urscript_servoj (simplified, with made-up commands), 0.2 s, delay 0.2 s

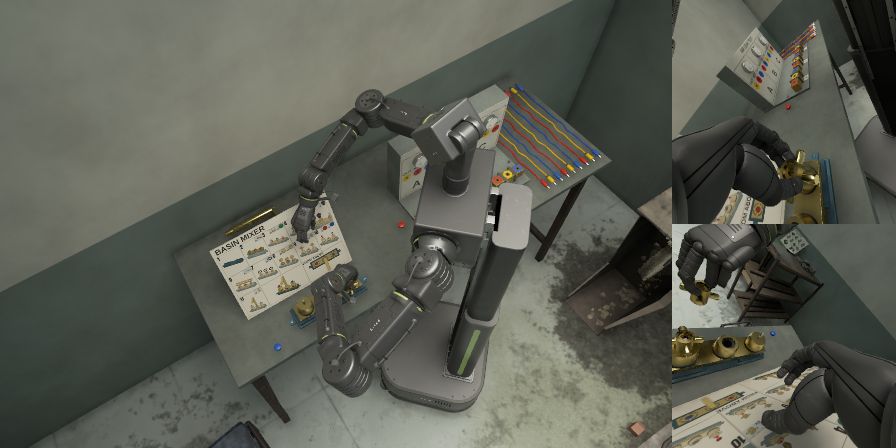R joints 76 31 -97 97 85 -42 -14, 481 5 218, -1 -1 -100, 22 98 -1, 39, tips 13 13 105, 20 65 105, 5 65 105, -8 34 55, -18 33 50. L joints 63 64 -97 125 93 -43 -56, 313 131 179, 2 -6 -100, 24 97 -5, 19, tips 13 -22 104, 20 -53 106, 5 -54 105, -8 -36 47, -18 -35 43. Torso joints 921. Base. Camera 57 791 1692, 20 -49 -85, -96 -26 -8
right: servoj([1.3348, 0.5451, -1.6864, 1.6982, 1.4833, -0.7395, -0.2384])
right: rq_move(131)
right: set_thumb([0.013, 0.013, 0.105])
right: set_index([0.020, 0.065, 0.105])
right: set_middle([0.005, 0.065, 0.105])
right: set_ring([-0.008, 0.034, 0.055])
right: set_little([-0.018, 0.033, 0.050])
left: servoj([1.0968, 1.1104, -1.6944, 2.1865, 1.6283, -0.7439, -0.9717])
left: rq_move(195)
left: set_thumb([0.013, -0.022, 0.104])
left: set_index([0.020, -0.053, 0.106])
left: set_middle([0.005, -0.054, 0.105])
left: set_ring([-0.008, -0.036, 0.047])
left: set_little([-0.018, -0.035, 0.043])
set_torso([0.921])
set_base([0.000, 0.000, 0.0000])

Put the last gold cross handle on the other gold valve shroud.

right: set_index([0.019, 0.066, 0.105])
right: set_middle([0.006, 0.066, 0.105])
left: servoj([1.1369, 1.1161, -1.6020, 1.8832, 1.9227, -0.7618, -1.1542])
left: rq_move(241)
left: set_thumb([0.016, -0.046, 0.095])
left: set_index([0.018, -0.041, 0.101])
left: set_middle([0.005, -0.042, 0.100])
set_base([0.000, 0.000, 0.0002])
